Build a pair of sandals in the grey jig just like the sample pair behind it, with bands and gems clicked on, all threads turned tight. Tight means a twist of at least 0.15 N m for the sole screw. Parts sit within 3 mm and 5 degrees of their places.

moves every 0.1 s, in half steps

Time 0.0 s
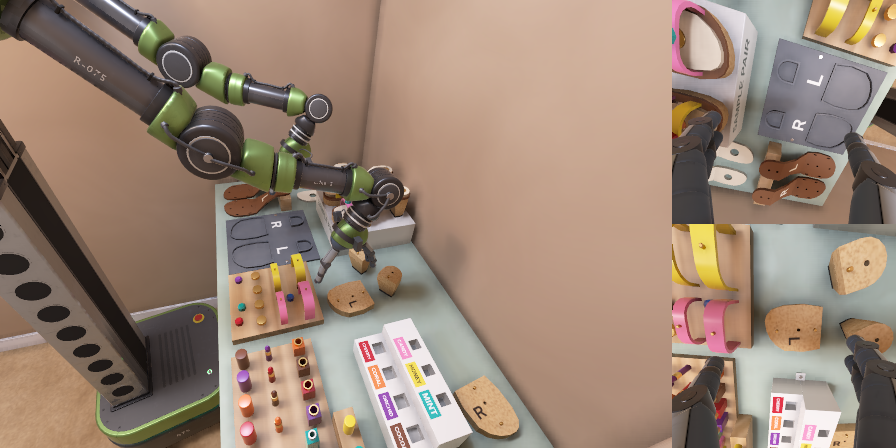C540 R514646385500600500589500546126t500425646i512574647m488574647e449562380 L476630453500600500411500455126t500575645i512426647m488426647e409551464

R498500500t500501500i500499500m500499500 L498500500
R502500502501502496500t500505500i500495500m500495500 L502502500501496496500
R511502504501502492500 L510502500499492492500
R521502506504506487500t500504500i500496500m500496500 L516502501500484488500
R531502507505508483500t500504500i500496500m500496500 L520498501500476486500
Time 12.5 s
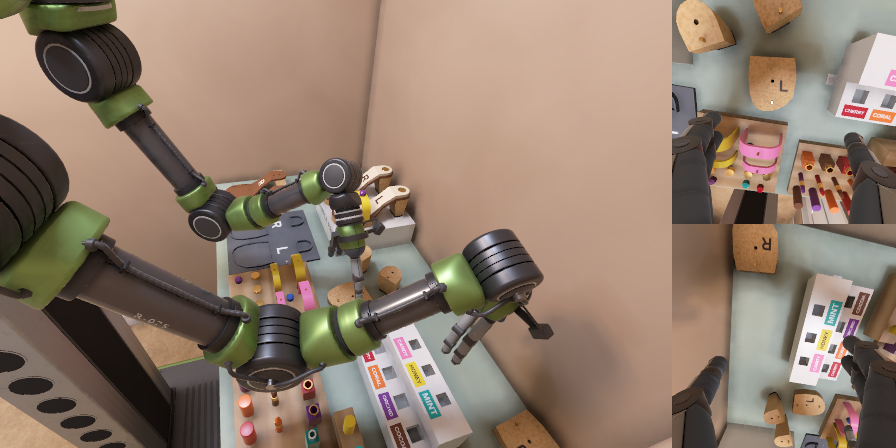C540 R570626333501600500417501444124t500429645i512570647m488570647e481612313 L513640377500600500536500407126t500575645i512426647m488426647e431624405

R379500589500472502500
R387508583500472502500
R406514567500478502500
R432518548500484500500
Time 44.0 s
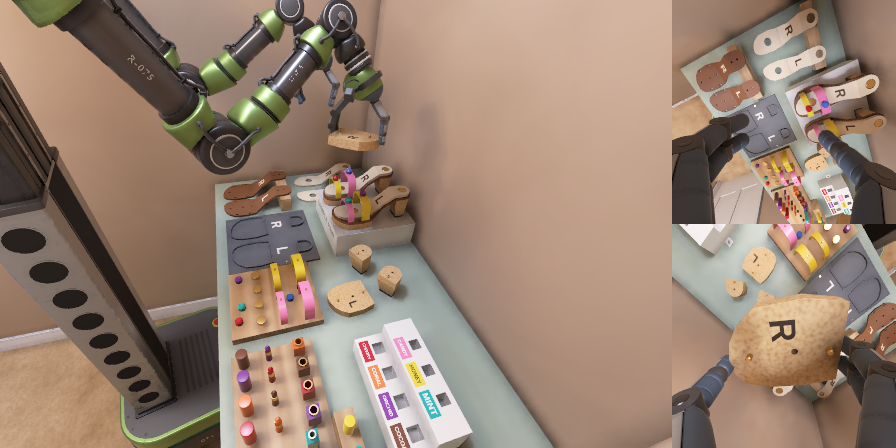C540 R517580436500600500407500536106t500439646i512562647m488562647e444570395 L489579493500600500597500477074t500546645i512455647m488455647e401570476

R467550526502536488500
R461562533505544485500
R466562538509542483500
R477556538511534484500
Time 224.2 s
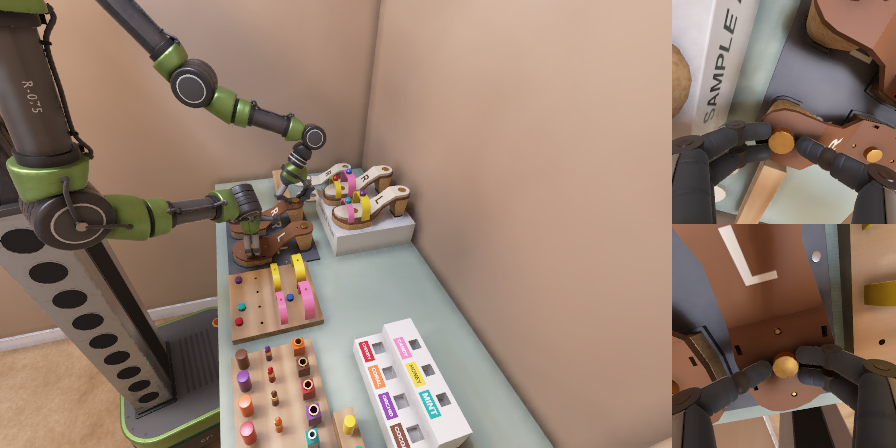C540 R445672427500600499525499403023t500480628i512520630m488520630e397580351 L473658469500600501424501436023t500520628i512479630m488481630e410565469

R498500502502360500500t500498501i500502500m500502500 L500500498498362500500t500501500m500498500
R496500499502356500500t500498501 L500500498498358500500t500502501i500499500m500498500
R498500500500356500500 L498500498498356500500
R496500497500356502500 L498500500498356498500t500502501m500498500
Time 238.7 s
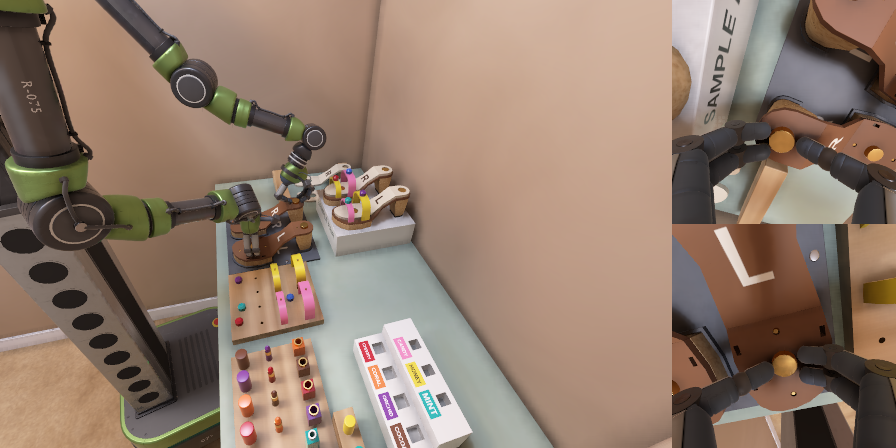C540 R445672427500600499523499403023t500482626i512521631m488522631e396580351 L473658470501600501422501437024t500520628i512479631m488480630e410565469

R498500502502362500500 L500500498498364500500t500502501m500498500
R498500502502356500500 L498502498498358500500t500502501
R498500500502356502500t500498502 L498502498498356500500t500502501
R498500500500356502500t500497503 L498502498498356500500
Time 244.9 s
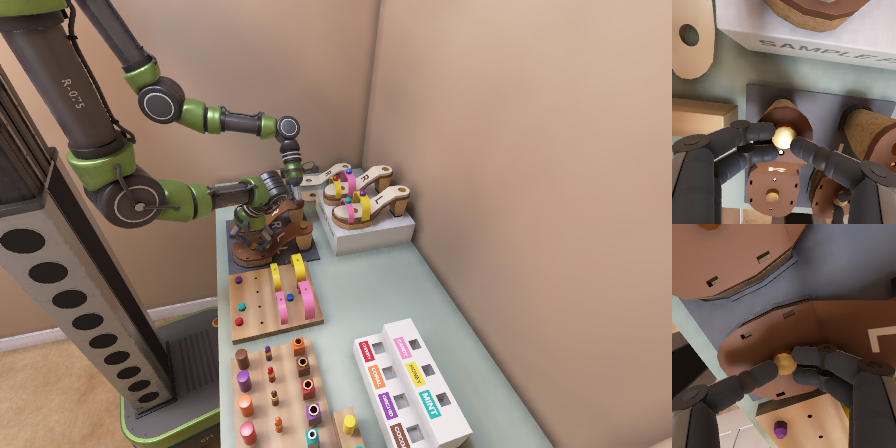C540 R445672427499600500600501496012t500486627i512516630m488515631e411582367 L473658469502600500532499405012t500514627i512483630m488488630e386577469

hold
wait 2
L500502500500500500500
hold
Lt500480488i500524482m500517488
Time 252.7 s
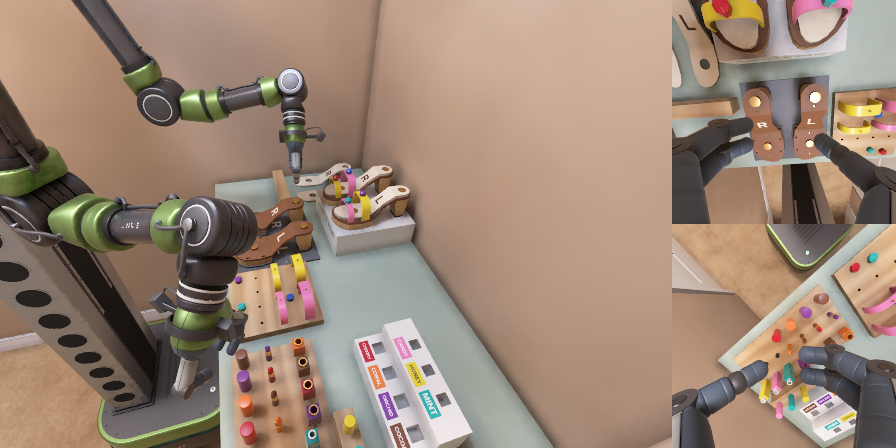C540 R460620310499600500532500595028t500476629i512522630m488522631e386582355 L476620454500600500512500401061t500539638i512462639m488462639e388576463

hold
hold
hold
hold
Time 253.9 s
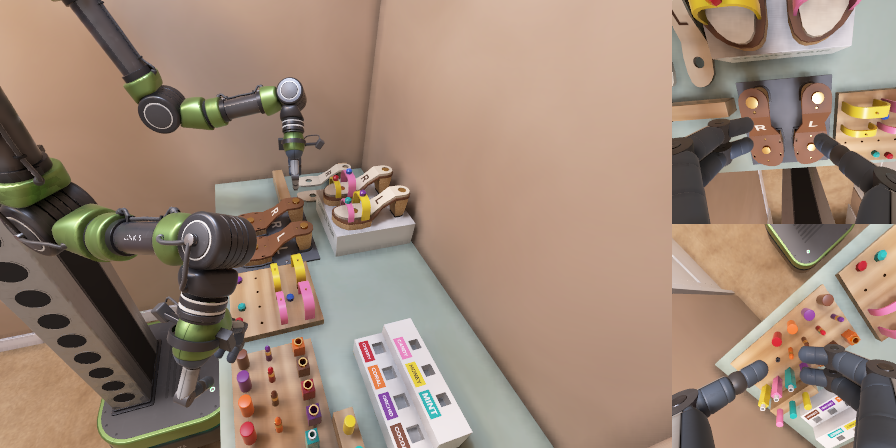C540 R459627310500600500532500595028t500476629i512522630m488522631e385588355 L476627454500600500512500401061t500539638i512462639m488462639e388582463

R498560500e500556500 L498560500e500556500
R498556500e500556500 L498556500e500556500
R498558500e500556500 L498558500e500556500
R498556500e500556500 L498558500e500556500
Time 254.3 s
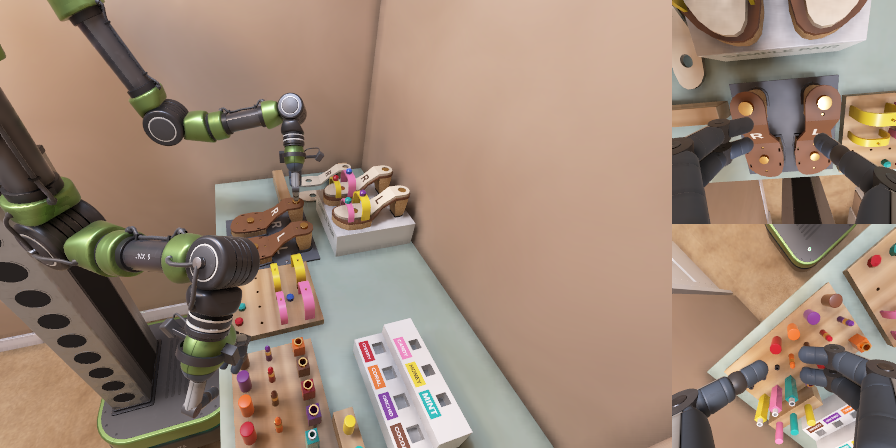C540 R459637310499600500532500595028t500476629i512522630m488522631e385597355 L476637454500600500512500401061t500539638i512462639m488462639e388591463

R498554500e500556500 L498556500e500556500
R498544500e502556500 L498544500e502556500
R498530500e502542500 L498528500e502542500
hold
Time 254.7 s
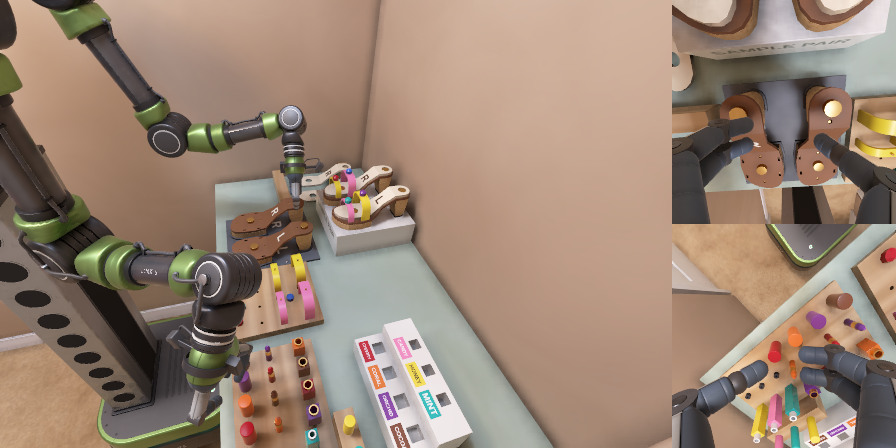C540 R459645310499600500532500595028t500476629i512522630m488522631e385606355 L476645454500600500512500401061t500539638i512462639m488462639e388600463

hold
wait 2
Lt500501501i500499501m500499501
Lt500508505i500493505m500493505
Lt500521508i500480508m500480508
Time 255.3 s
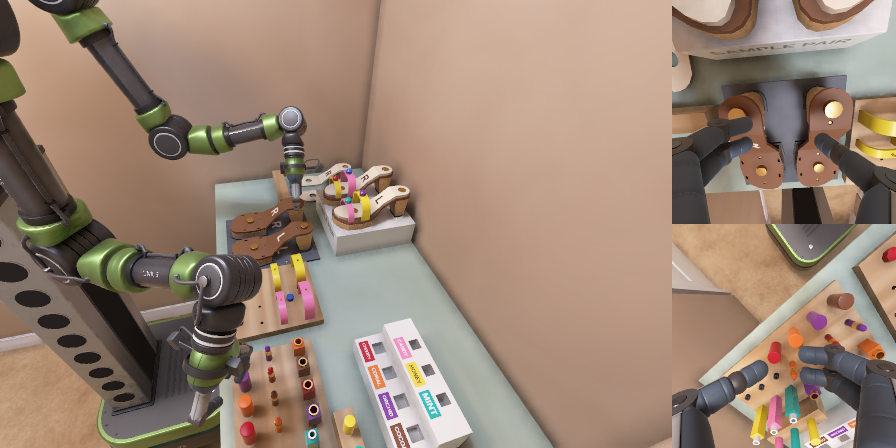C540 R459645310500600500532500595028t500476629i512522630m488522631e386607355 L476645454500600500512500401066t500542640i512459640m488459641e388601463

Lt500526507i500473507m500473507
Lt500525503i500477504m500477504
Lt500516500i500484500m500484500
Lt500508499
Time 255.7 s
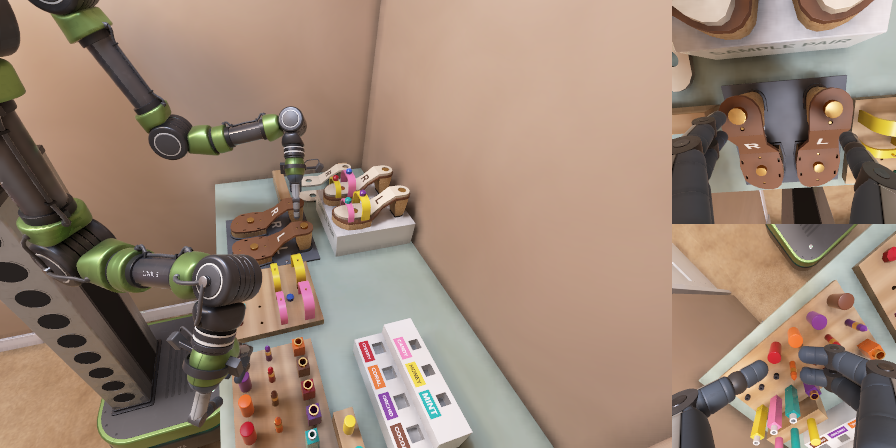C540 R459645310500600500532500595028t500476629i512522630m488522631e386607355 L476645454500600500512500401126t500572646i512429647m488429647e388601463

hold
L498502500
L500500506500504498500t500494500i500507500m500507500
L506494518502516492500t500488500i500512500m500512500
L514488536504530484500t500489500i500511500m500511500
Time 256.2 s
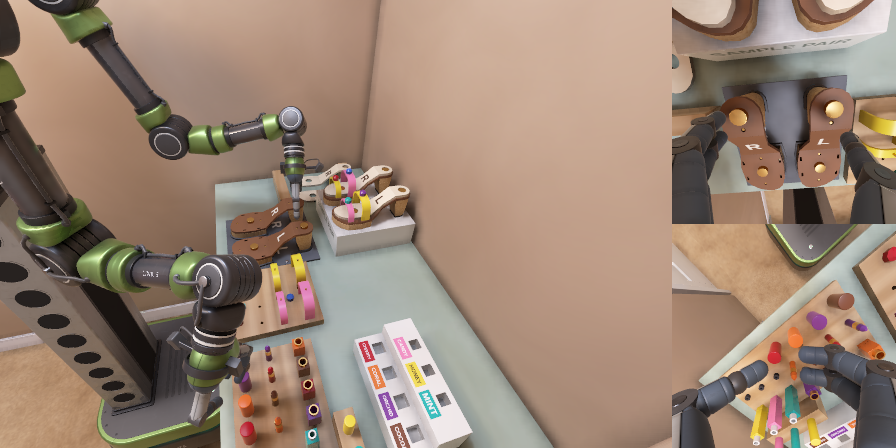C540 R459645310499600500532500595028t500476629i512522630m488522631e386607355 L476645455501600500509500400118t500568646i512433647m488433647e388601463

L524486550508542476500t500490499i500510499m500510499
L532488560512548470500t500490499i500511499m500510499
L538492564516548468500t500489500i500511500m500511500
L540496568520552468500t500488500i500512500m500512500
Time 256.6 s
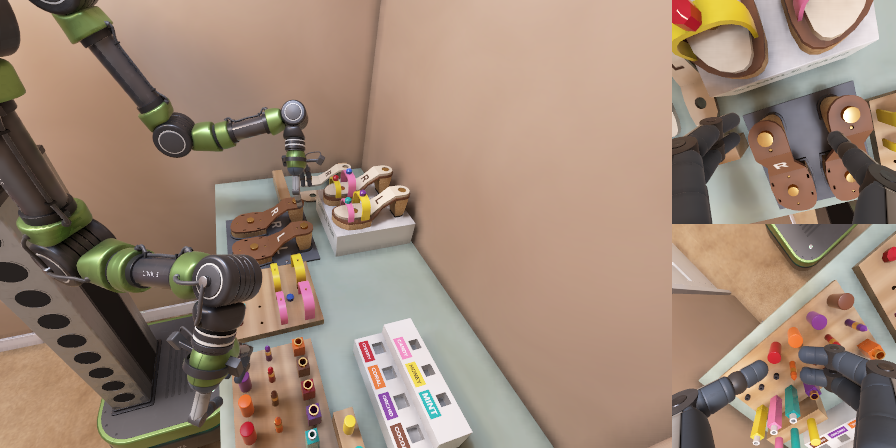C540 R459645310499600500532500595028t500476629i512522630m488522631e386607355 L481643463517599504486506401091t500555645i512447646m488447646e390600465

L536498580528564466500t500488500i500513500m500512500
L534496590538578466500t500488500i500512500m500512500
L533496598548586468500i500506500m500506500
L531494600554590472500t500499500i500501500m500501500
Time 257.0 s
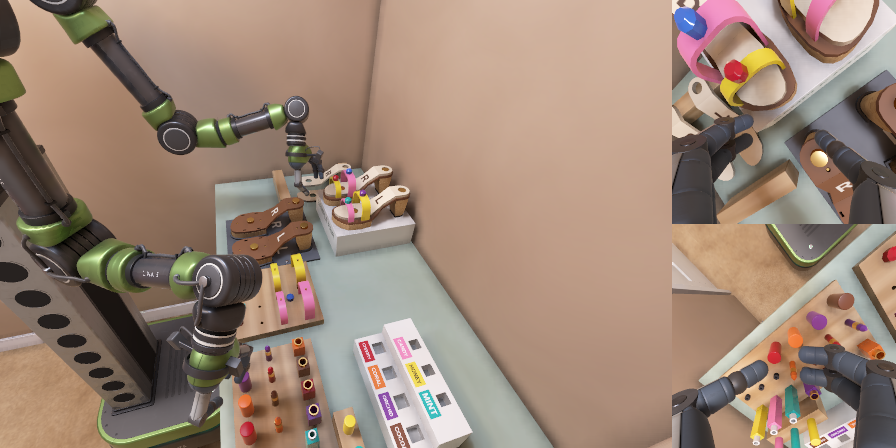C540 R459645310499600500532500595028t500476629i512522630m488522631e386607355 L488642477538592510453529417064t500541646i512460647m488460647e392599468

L525494598558592478500t500492499i500507499m500507499
L515494596558594486500t500477495i500518497m500518497
L502496590558596496500t500499500i500501500m500501500
L490498586558598506500t500507501
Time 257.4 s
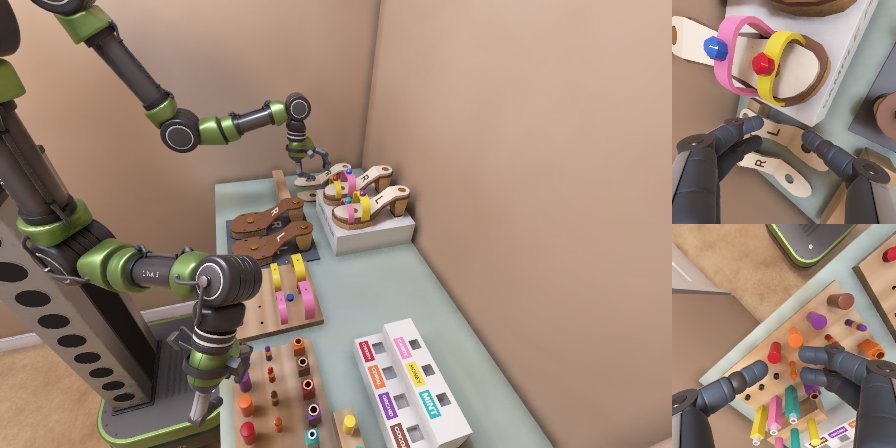C540 R459645310499600500532500595028t500476629i512522630m488522631e386607355 L492641493554583514425555462040t500527643i512471645m488470645e393598470

L482498586558596514500t500512502
L478500588558596518500
L480502592558596520500
L487506598558596520500i500499500
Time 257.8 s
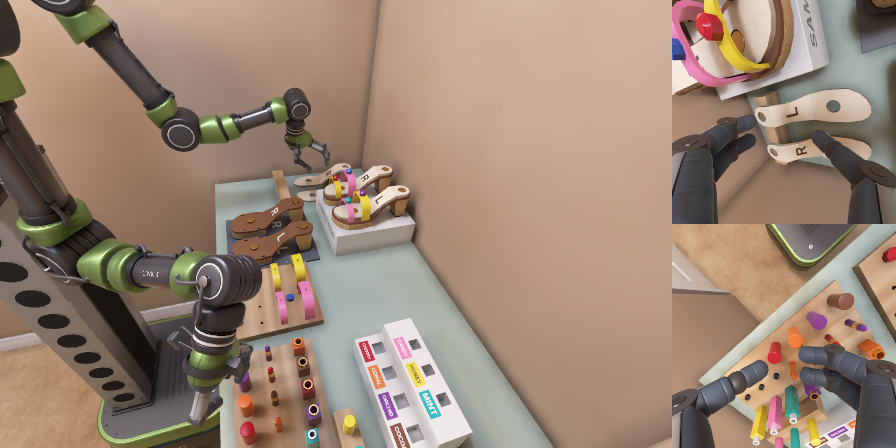C540 R459645310499600500532500595028t500476629i512522630m488522631e386607355 L489640507554583511417551523059t500539645i512463646m488462646e392598471

L495510604558594518500
L501516606558590516500
L505522604554582514500
L511530596550574510500
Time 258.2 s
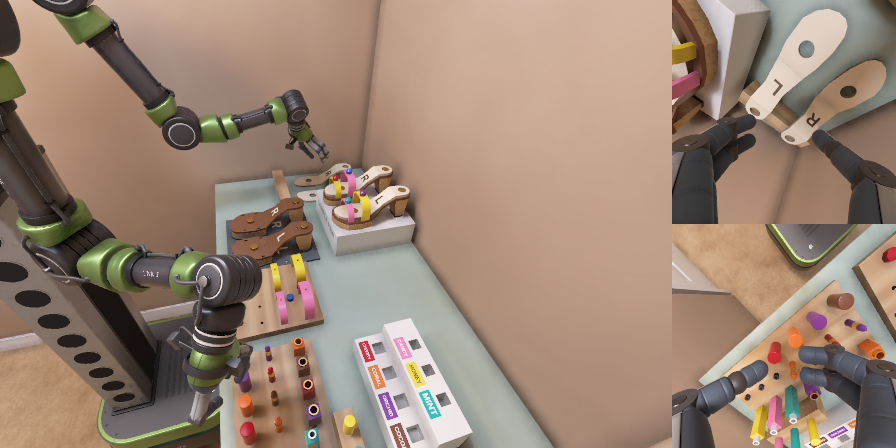C540 R459645310499600500532500595028t500476629i512522630m488522631e386607355 L489642524552585510439528574060t500539645i512462646m488462646e391599474

L522540588548568504500
L530554580544560498500
L534574566536550496500
L530582548526538496500
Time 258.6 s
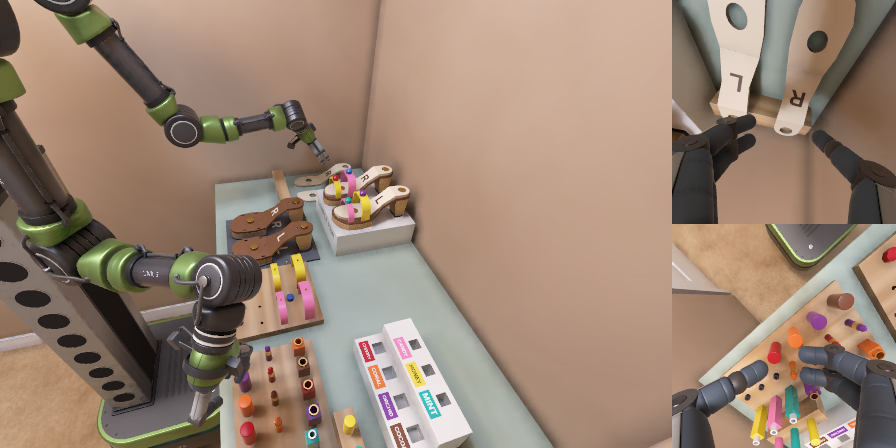C540 R459645310500600500532500595028t500476629i512522630m488522631e386607355 L493650538554583513468506595060t500539645i512462646m488462646e391598477

L522576528516524496500
L514556512
L508532502
hold
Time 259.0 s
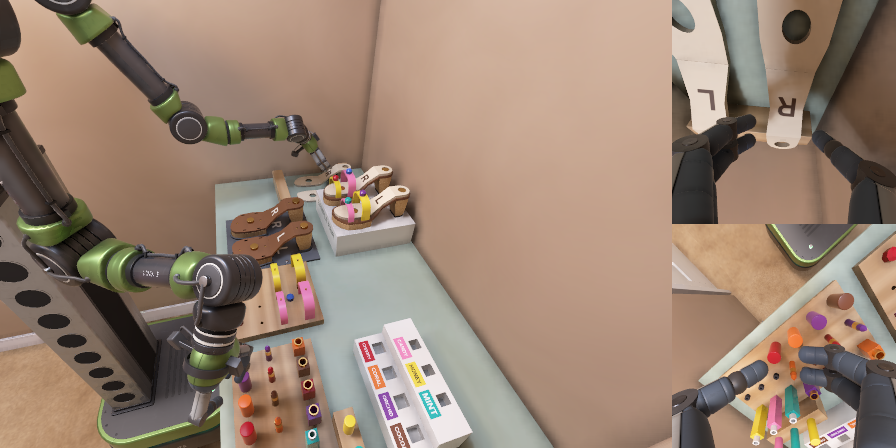C540 R459645310499600500532500595028t500476629i512522630m488522631e386607355 L496660542556582512478500598060t500539645i512462646m488462646e394596479

hold
hold
hold
L506514500
L516526502
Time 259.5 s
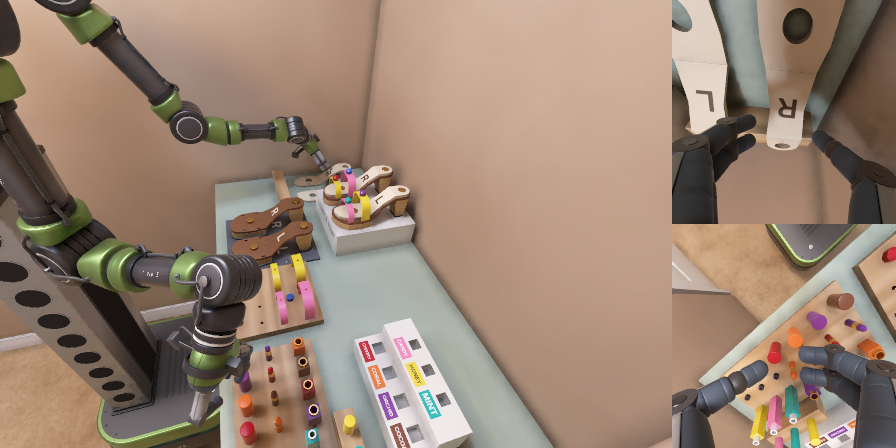C540 R459645310499600500532500595028t500476629i512522630m488522631e386607355 L497661541556582513478500598060t500539645i512462646m488462646e394596479

L526540504
L532546506
L528542506
L520532504
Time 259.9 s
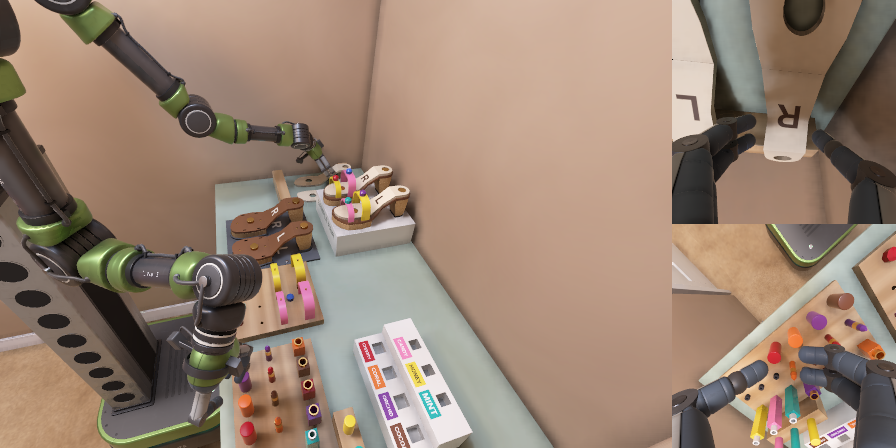C540 R459645310499600500532500595028t500476629i512522630m488522631e386607355 L501667542557581513478500598060t500539645i512462646m488462646e401592482

L510518502
hold
L500504500
Lt500496500i500504500m500504500
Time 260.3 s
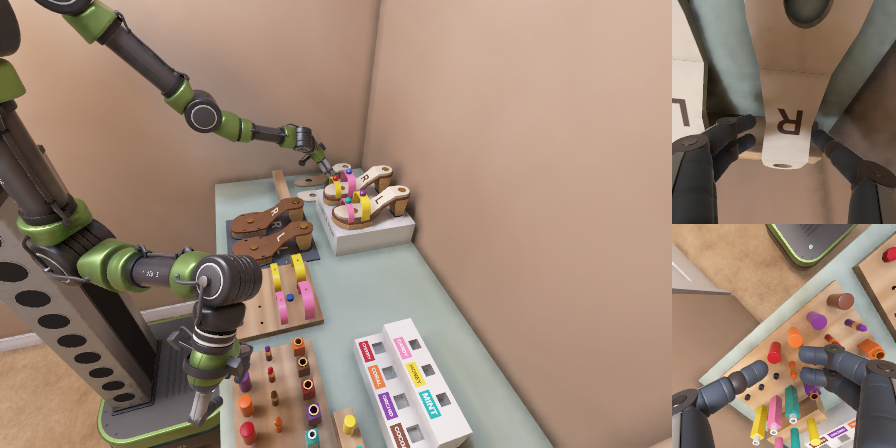C540 R459645310499600500532500595028t500476629i512522630m488522631e386607355 L503670543557582512478500598060t500539645i512462646m488462646e404589484

Lt500488500i500512500m500512500
Lt500488500m500512500
Lt500498500i500501500m500502500
Lt500493498i500503499m500505499
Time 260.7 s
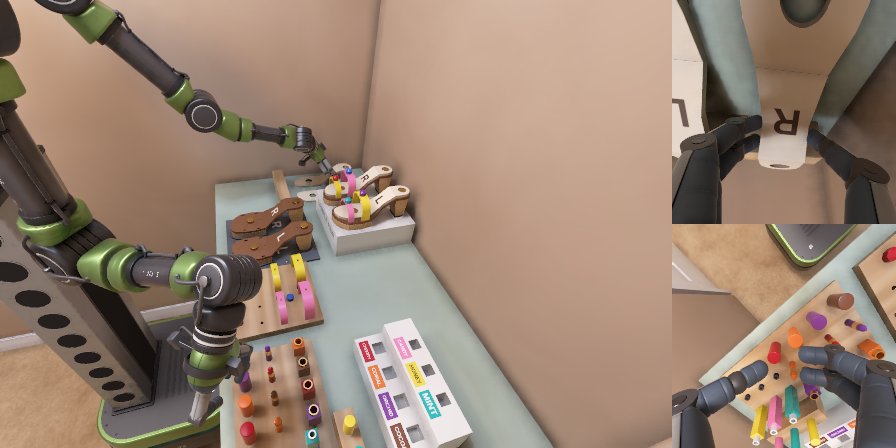C540 R459645310499600500532500595028t500476629i512522630m488522631e386607355 L503670543557582512478500598046t500532646i512470647m488468647e405589484

Lt500486495i500509497m500511497
Lt500482494i500513497m500514496
Lt500484495m500515496
Lt500483496i500515497m500517496
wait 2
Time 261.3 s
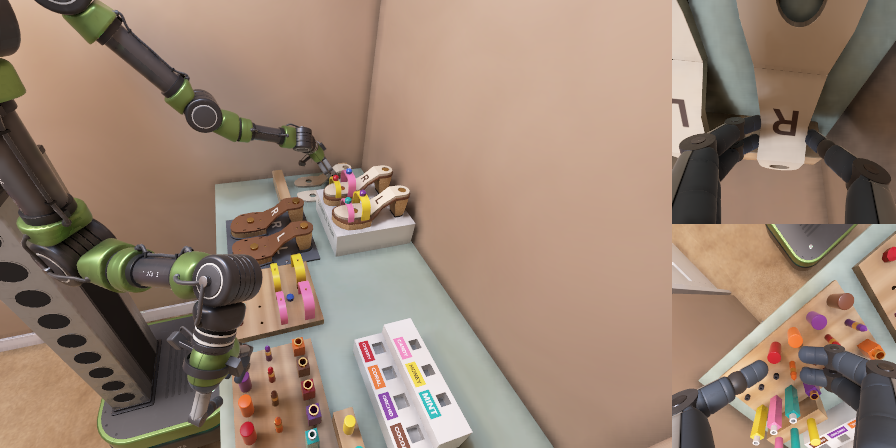C540 R459645310499600500532500595028t500476629i512522630m488522631e386607355 L503670543557582512478500598043t500530645i512471646m488469646e405589484

hold
hold
L496498498
hold
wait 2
